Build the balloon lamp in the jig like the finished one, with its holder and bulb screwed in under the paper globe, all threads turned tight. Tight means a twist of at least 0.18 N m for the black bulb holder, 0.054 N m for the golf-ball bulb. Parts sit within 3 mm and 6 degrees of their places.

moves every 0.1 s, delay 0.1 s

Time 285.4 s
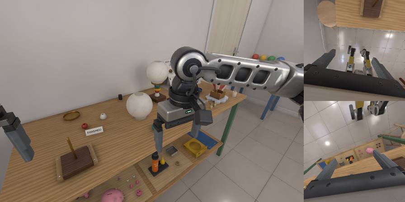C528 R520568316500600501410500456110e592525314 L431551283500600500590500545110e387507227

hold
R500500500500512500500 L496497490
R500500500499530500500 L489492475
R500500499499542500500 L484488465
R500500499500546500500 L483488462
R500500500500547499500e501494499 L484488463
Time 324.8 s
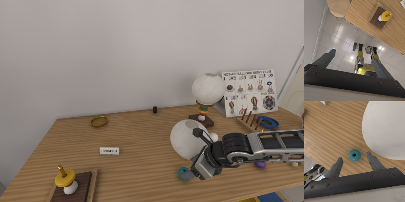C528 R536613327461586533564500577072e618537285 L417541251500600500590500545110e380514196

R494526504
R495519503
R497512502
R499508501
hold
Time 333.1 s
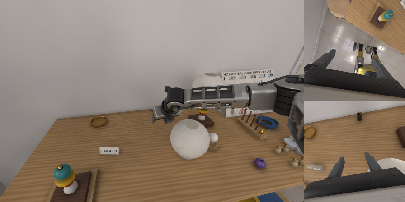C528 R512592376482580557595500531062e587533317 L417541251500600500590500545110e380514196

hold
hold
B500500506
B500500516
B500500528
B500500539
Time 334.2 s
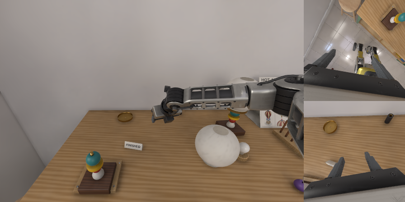C528 R512592376482580557595500531062e584533319 L417541250500600500590500545110e381514192

B500500578
B500500579
B500500578
B500500575
B500500569
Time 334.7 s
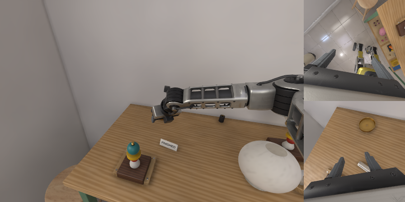C528 R512592376482580557595500531062e584533319 L417541250500600500590500545110e381514192

B500500562
B500500555
B500500546
R501500499 B500500535
L500500501 B500500524
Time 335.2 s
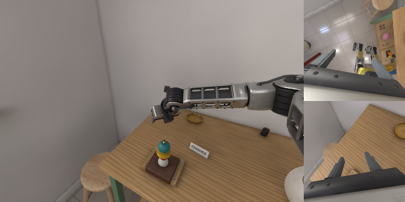C528 R512592376482580557595500531062e586533318 L417541250500600500590500545110e380514194

B500500512
R502500501 L501500501
hold
hold
hold
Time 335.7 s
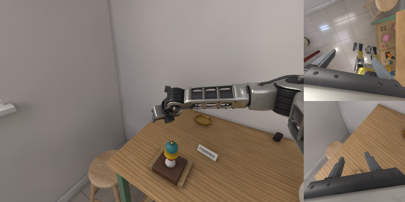C528 R512592376482580557595500531062e587533317 L417541251500600500590500544110e380514196

R502501501500500500540
R511504509500503500540
R523507518501506500528
R533510524502508501500
R541512528502510501500
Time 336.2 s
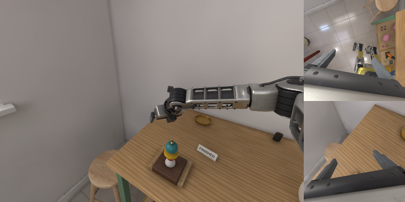C528 R519594381485580558597500525110e590534315 L417541251500600500590500544110e380514196

R545512529502511500500
R545511528502511500500e508501495
R545512526502511500500
R546511526502511500500
R548512525502511500500
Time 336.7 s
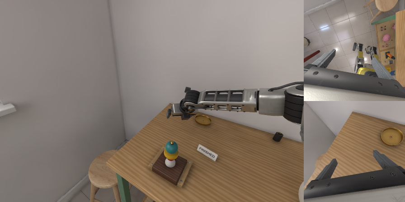C528 R543601396497578563600500505110e594537313 L417541251500600500590500545110e380514196

R547512524502511500500
R547512523502511500500
R547512523502512499500
R548514522503512499500e493506504
R546515520503511500500e490507507
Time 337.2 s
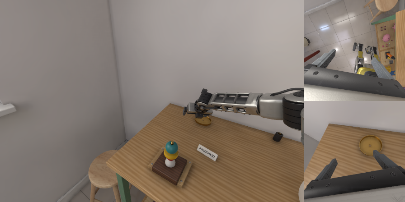C528 R568608409511575565599500484110e592540314 L417541251500600500590500545110e380514196

R537514517502510500500
R525514512501507499500
R512509506501504499500
R504503502
hold
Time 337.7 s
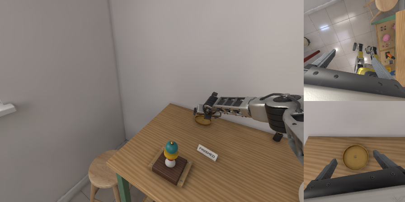C528 R583614416520573565596500471110e588544316 L417541251500600500590500545110e380514196

hold
hold
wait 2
R500511505
R501522509
R501524510
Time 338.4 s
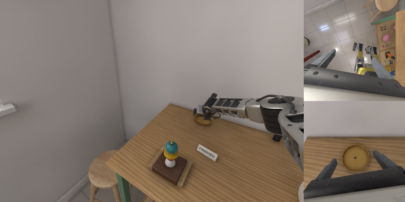C528 R583619418520573565596500471110e583548318 L417541251500600500590500545110e380514196

R502518507
R501512504
R501507503
R500503502
hold
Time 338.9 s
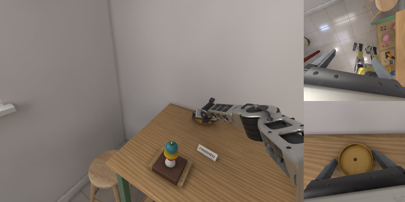C528 R584625420520573565596500471110e576554319 L417541251500600500590500545110e380514196

hold
R500500500500500500460
R500500500500500500460
R500500500500500500460
R500500500500500500490
R500500500500500500490
R500500500500500500490
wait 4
R500493500
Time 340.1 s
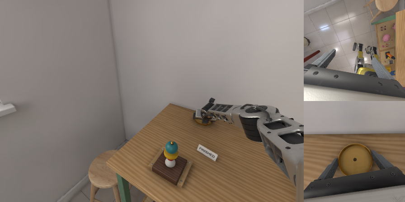C528 R584625420520573565596500471099e576554319 L417541251500600500590500545110e380514196

R499485499500499500500
R492476493500494500500
R484470486500488500500
R476467477500484500500
R470468470500482500500
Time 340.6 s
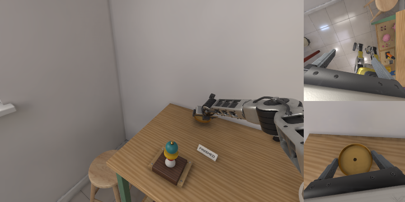C528 R579614416512573567598500482099e591543314 L417541251500600500590500545110e380514196

R467470466499481500500
R466471464499481501500
R465474462500481501500
R465476461500481500500
R465477460500481500500
